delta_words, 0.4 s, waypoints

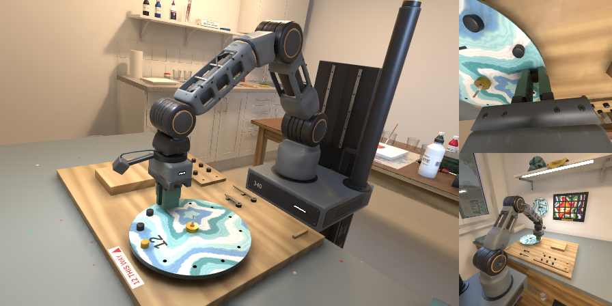R -97 330 570, 0 100 0, -65 0 76, 14. Base. Camera 393, 4 33 94, 99 -12 0

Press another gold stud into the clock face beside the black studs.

R down 3 open 12 B500500500
